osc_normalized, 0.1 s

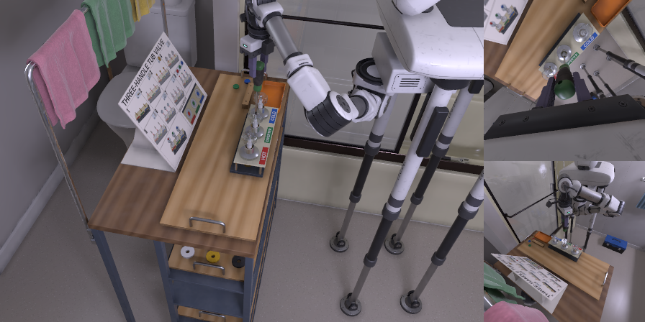R 594 -21 323, 0 0 -100, -73 -68 0, 33. Camera 663 1103 1096, -2 -69 -72, -100 1 2

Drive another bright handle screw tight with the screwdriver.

[-0.003, 0.000, -0.001, 0.000, 0.003, -0.322, 0.48]
